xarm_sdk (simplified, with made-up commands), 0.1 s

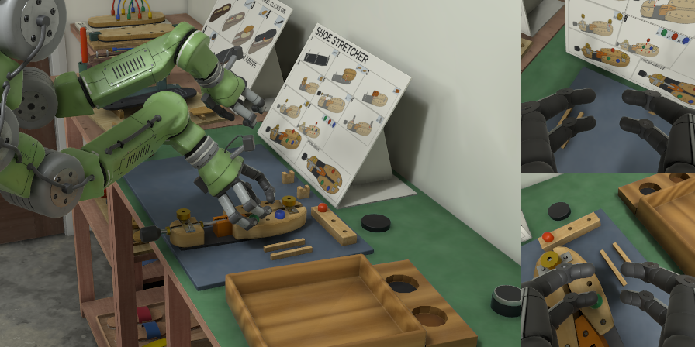R 511 -106 73, 60 -38 -70, -55 -84 -1, 26, tips 19 -21 130, 18 21 130, -18 21 130, -18 -20 129. L 609 207 138, 61 26 -74, 40 -92 0, 28, tips 18 22 130, 18 -21 130, -18 -22 131, -18 22 131. Base. Camera -99 -1367 816, 39 82 -43, 91 -42 2
right.set_servo_cartesian([511.0, -106.0, 72.6, -178.9, -45.4, -33.8])
right.set_gripper_position(178)
right.move_thumb(18.9, -21.3, 130.2)
right.move_index(18.4, 21.2, 130.3)
right.move_middle(-18.4, 21.0, 130.3)
right.move_ring(-18.4, -20.3, 128.7)
left.set_servo_cartesian([608.5, 207.4, 138.2, 179.8, -41.9, 23.5])
left.set_gripper_position(185)
left.move_thumb(18.4, 22.0, 130.3)
left.move_index(18.4, -21.5, 130.3)
left.move_middle(-18.4, -21.9, 130.7)
left.move_ring(-18.4, 21.9, 130.7)
base.move(0.0, 0.0, 0.0)

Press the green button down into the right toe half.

right.set_servo_cartesian([507.8, -106.7, 60.7, -180.0, -45.0, -32.9])
right.set_gripper_position(177)
right.move_index(18.4, 21.3, 130.2)
right.move_middle(-18.4, 21.3, 130.0)
right.move_ring(-18.4, -23.3, 131.6)
left.set_servo_cartesian([608.9, 207.2, 138.0, 179.8, -41.9, 23.5])
left.set_gripper_position(186)
left.move_index(18.4, -21.7, 130.4)
left.move_middle(-18.4, -22.2, 130.8)
left.move_ring(-18.4, 21.5, 130.8)
base.move(-0.1, 0.0, 0.0)
